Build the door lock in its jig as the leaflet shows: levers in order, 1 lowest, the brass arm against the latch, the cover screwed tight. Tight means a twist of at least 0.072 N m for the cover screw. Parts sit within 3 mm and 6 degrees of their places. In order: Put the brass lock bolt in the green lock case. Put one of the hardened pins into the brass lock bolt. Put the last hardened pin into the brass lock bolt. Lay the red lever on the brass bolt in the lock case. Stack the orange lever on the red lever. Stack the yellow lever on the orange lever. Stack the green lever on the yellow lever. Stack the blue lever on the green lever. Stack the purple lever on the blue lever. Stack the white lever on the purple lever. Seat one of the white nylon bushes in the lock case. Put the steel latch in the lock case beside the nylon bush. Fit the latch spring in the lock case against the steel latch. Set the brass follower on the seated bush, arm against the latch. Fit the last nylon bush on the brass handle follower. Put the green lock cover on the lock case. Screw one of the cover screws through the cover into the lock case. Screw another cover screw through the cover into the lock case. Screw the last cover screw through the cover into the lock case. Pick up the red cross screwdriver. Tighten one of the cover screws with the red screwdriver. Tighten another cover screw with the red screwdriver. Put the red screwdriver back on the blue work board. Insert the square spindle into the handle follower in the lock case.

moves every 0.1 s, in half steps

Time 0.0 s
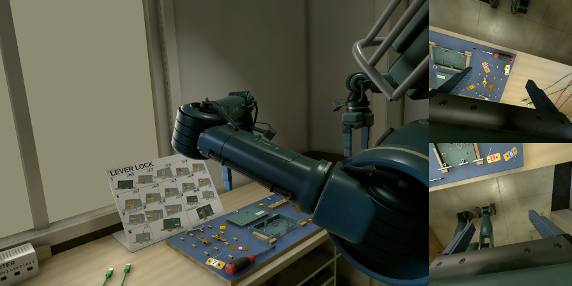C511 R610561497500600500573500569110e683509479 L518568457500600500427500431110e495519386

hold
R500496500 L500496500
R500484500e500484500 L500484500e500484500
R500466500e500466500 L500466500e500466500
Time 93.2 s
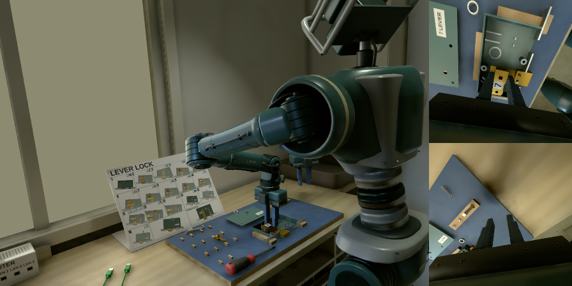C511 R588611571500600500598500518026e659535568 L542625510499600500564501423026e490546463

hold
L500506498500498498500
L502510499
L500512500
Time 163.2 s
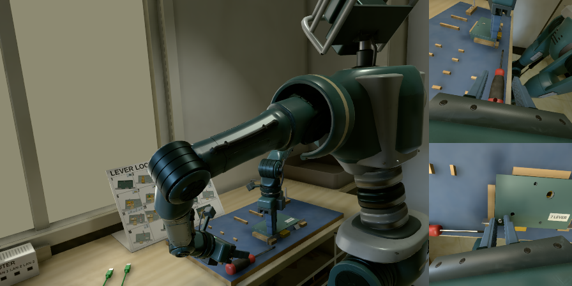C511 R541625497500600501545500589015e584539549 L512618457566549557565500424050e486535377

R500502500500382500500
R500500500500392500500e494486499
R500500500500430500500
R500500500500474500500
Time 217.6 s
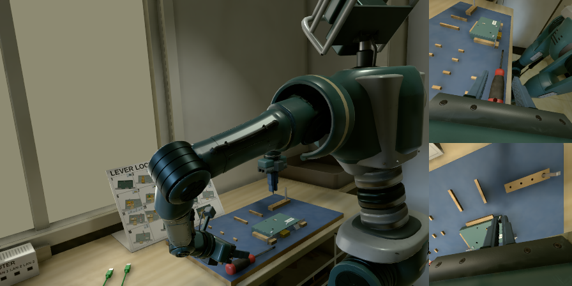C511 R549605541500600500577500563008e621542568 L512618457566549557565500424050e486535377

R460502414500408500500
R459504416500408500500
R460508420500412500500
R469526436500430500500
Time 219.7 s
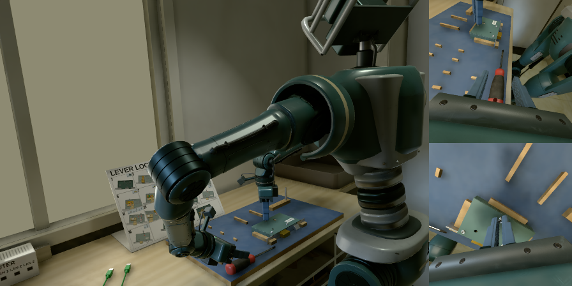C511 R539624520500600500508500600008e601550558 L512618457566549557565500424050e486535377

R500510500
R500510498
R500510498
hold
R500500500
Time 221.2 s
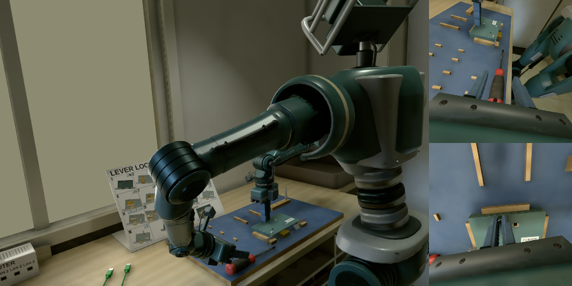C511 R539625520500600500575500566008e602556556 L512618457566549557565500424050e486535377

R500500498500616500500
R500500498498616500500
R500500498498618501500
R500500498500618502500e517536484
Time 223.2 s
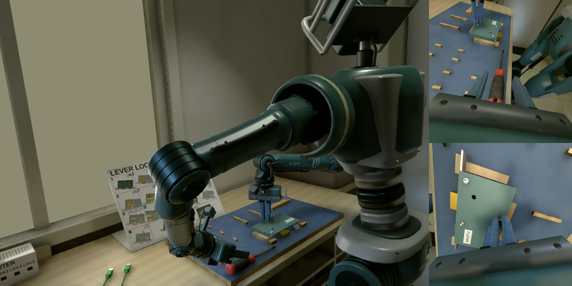C511 R539625520500600500410500543008e611578541 L512618457566549557565500424050e486535377

R500502498500610500510
R500502498500568500508
R500502498498526500500
R500500502
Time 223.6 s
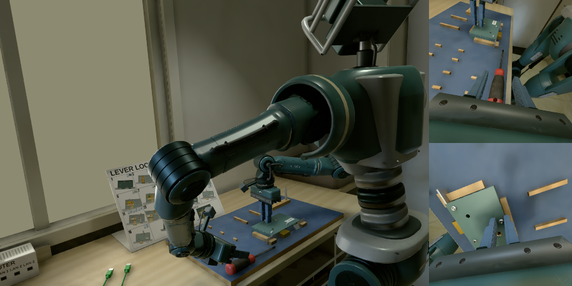C511 R540626520500600500444500583016e612583536 L512618457566549557565500424050e486535377

R500498502500492500500
R500498500500452500500
R500498500500408500500
R500500500502388500500
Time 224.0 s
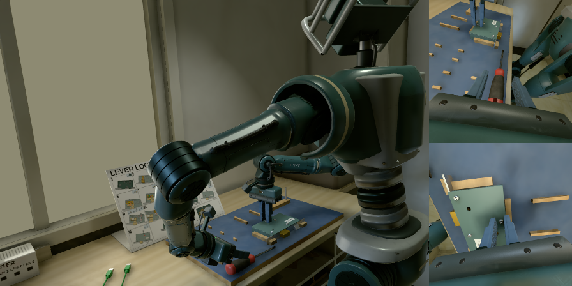C511 R540625520500600500420500559016e611580539 L512618457566549557565500424050e486535377

R498500500500384500500
R500500500500382500500
R500498502500382500500
R500498500500382500500
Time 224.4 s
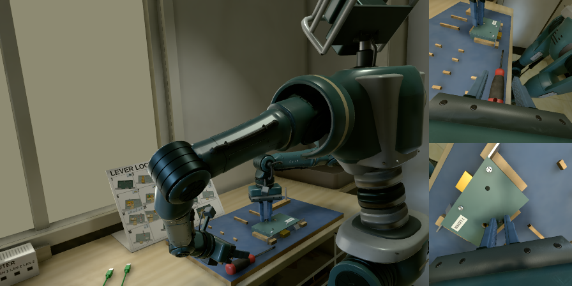C511 R539625520500600500402500478016e609573547 L512618457566549557565500424050e486535377

R500498500500382500500
R500500500500382500500
R500498500500384500500
R500498500500384500500
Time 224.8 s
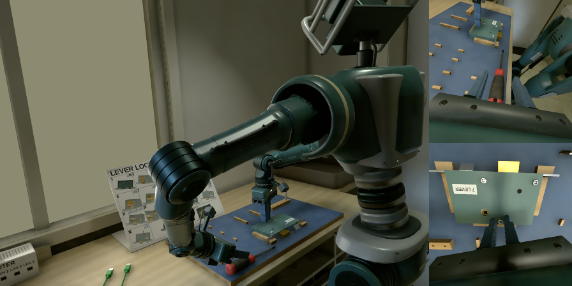C511 R539625520500600500453500412016e607565552 L512618457566549557565500424050e486535377

R500498500500382500500
R500500500500382500500
R500500500500384500500
R500500500500384500500
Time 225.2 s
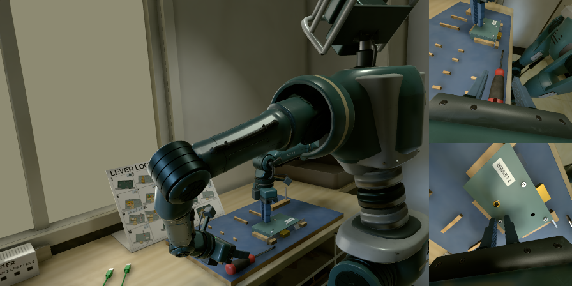C511 R539625520500600500536500407016e604559555 L512618457566549557565500424050e486535377

R500500500500382500500
R500500500500382500500
R500498500500384500500
R500498500500384500500
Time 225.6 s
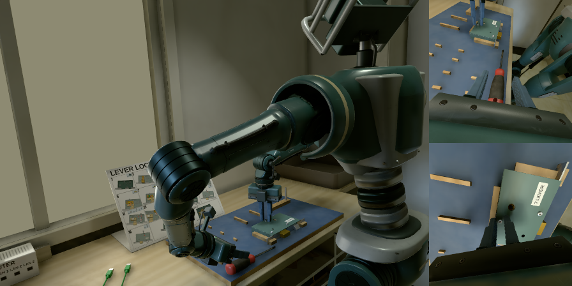C511 R539625520500600500594500465016e601552557 L512618457566549557565500424050e486535377

R498500500500382500500
R500500500500382500500
R500500502500382500500
R500500500500382498500e491484502
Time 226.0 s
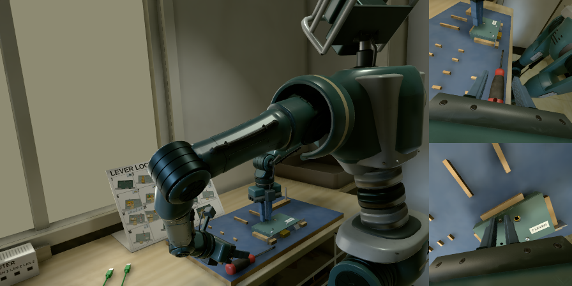C511 R539625520500600500587500549016e599547558 L512618457566549557565500424050e486535377

R500500502500382498500
R500500500500384500500
R500500500500390500500
R500500500500430500500
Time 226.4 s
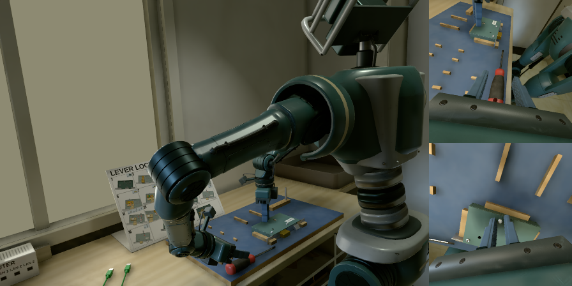C511 R539625520500600500522500598016e597543558 L512618457566549557565500424050e486535377

R500500500
hold
hold
R500500500500546500484
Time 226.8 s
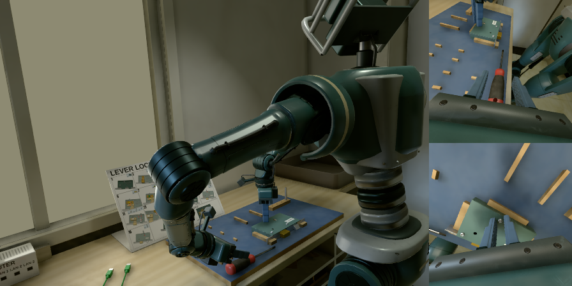C511 R539625520500600500510500599016e597543558 L512618457566549557565500424050e486535377

R500500500500592500500
R500500500500614500500
R500500500500616500500
R500500500500614500500
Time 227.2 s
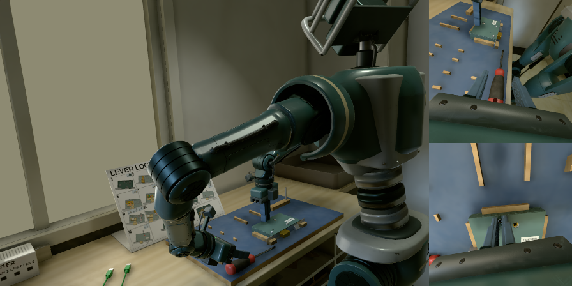C511 R539625520500600500575499566007e598547558 L512618457566549557565500424050e486535377

R500500500500614500500
R500500500500614502500
R500500500500614502500
R500500500500614500500
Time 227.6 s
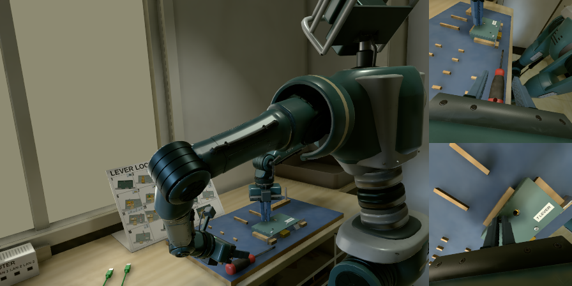C511 R539625520500600500599500489007e601552557 L512618457566549557565500424050e486535377

R500500500500614500500
R500500500500614502500
R500500500500614502500
R500500500500614500500
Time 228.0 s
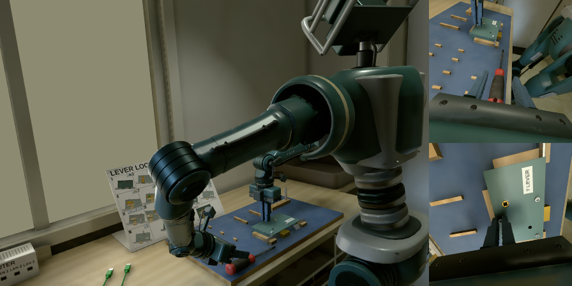C511 R539625520500600500558500419007e603557556 L512618457566549557565500424050e486535377

R500502500500614500500
R500502500500614500500
R500502500500614502500
R498502500500614502500
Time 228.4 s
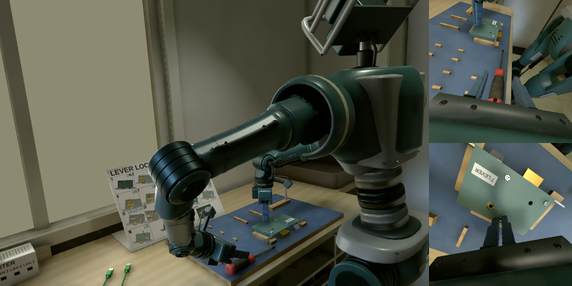C511 R539625520500600501478501402007e606563553 L512618457566549557565500424050e486535377

R498502500498614500500
R498502500498614500500
R498502500500614500500
R498502500500612500500
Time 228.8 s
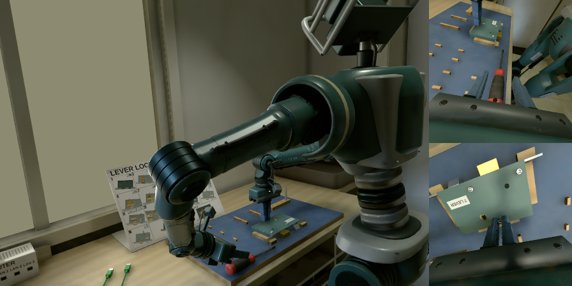C511 R539625520501600500413501451007e608570549 L512618457566549557565500424050e486535377

R498502500500614502500
R498500500500614502500
R498500500500614500500
R498500500500614500500
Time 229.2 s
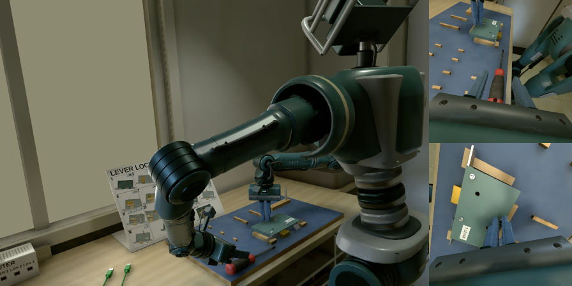C511 R539625520500600500402500521007e610577543 L512618457566549557565500424050e486535377

R498500501500608502510
R498500501500566502508
R500502498500526500500
hold
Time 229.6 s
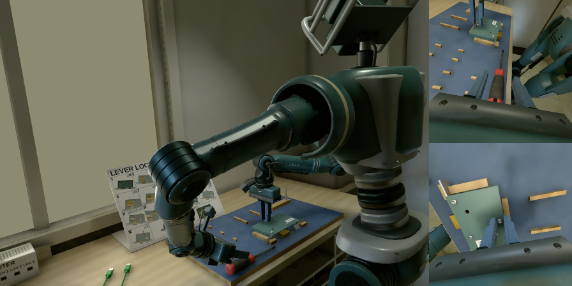C511 R539625520500600500433500574015e611581538 L512618457566549557565500424050e486535377

R500500500500492500500
R500500500500452500500
R500500500500410500500
R500500500500390500500
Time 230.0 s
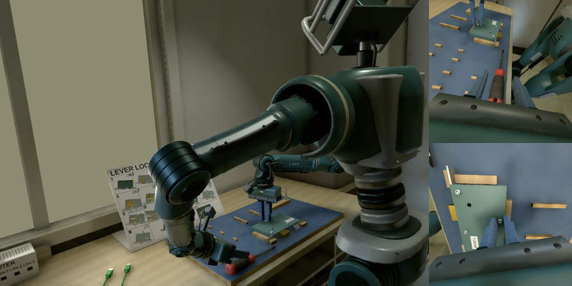C511 R539625520500600500412500548015e610578541 L512618457566549557565500424050e486535377

R500500500500386500500
R500498500500386500500
R500498500500388500500
R500498500500386500500
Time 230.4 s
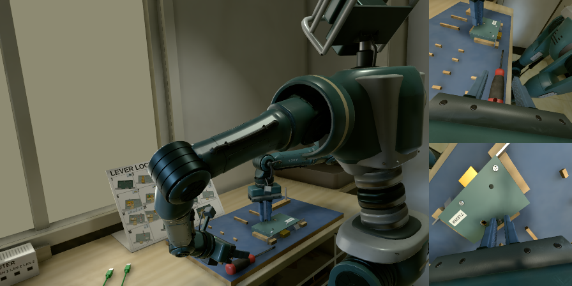C511 R539625520500600500406500467015e608571548 L512618457566549557565500424050e486535377

R500500500500388500500
R500500500500386500500
R500500500500386500500
R500498500500386500500
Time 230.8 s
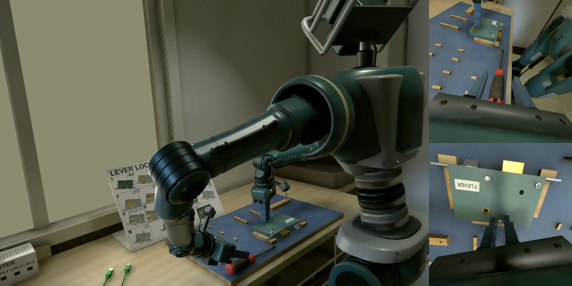C511 R539625520500600500451500413015e606564552 L512618457566549557565500424050e486535377

R500500500500386500500
R500500500500386500500
R500500500500386500500
R500498500500386500500
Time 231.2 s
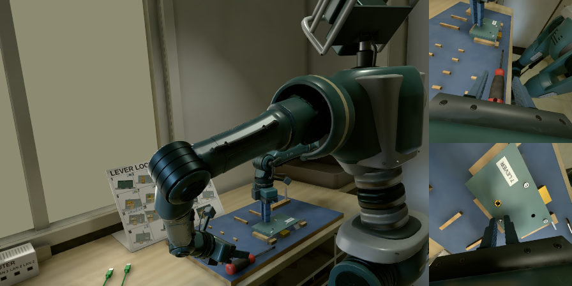C511 R539625520500600500531500405015e603558555 L512618457566549557565500424050e486535377

R500500500500386500500
R500500500500386500500
R500500500500386500500
R500500500500386500500
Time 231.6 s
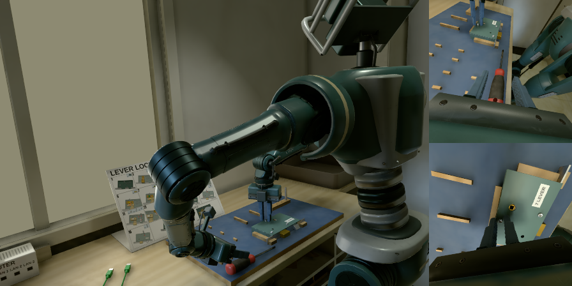C511 R539625520500600500595500469015e601552557 L512618457566549557565500424050e486535377

R500500500500388500500
R500500500500386500500
R500500500500386498500
R500500500500386498500
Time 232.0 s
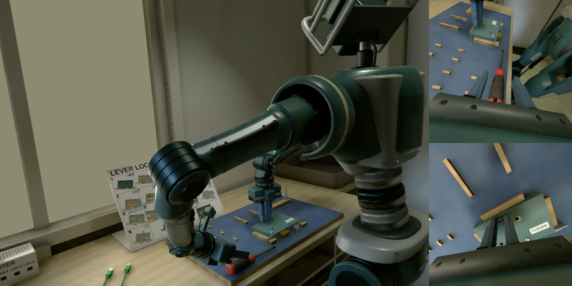C511 R539625520500600500592500540015e598547558 L512618457566549557565500424050e486535377

R500500502500388500500
R500500500500386500500
R500500500500394500500e494488500
R500500500500432500500
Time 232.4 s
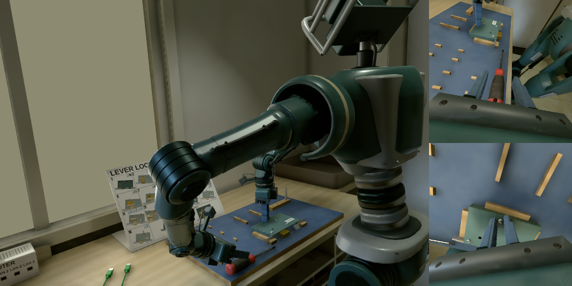C511 R539625520500600500523500597015e596543558 L512618457566549557565500424050e486535377

R500500500500476500500
hold
hold
R500500500500546500485
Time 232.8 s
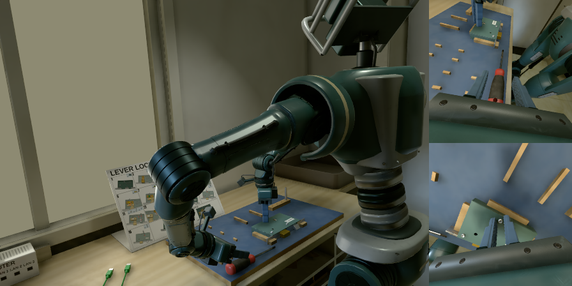C511 R539625520500600500513500599015e596543558 L512618457566549557565500424050e486535377

R500500500500594500500
R500500500500614500500
R500500500500614500500
R500500500500614500500
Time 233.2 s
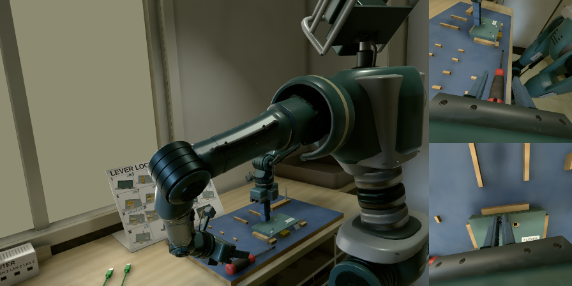C511 R539625520501600500576499564007e598546558 L512618457566549557565500424050e486535377

R500500500500614500500
R500500500500614502500
R500500500500614502500
R500502500500614500500
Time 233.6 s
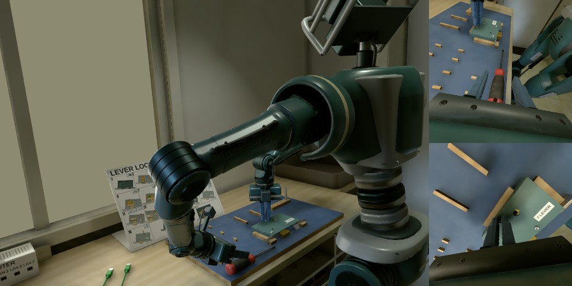C511 R539625520500600500599500486007e601551557 L512618457566549557565500424050e486535377

R498502500500614500500
R498502500500616500500
R498502500500614502500
R498502500500612502500
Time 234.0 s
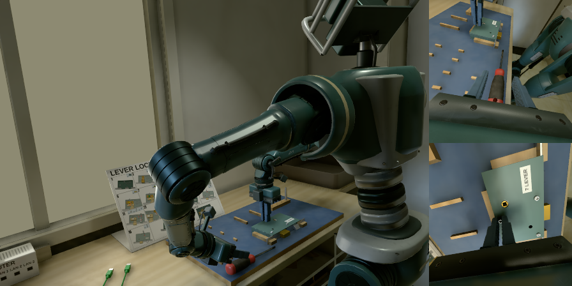C511 R539625520501600500556500417007e603557555 L512618457566549557565500424050e486535377

R498502500500614502500
R498502500500616502500
R498502500500614500500
R498502500500614500500
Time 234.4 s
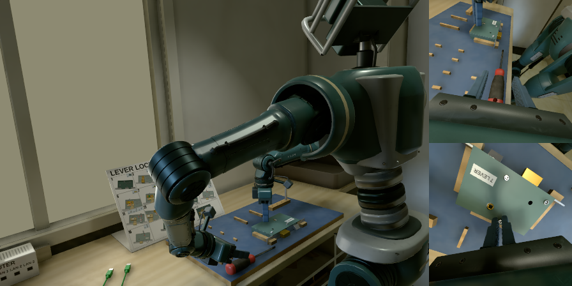C511 R539625520500600500477500403007e606563553 L512618457566549557565500424050e486535377

R498502501500614500500
R498502501500614502500
R498502501500614502500
R498502501500614500500
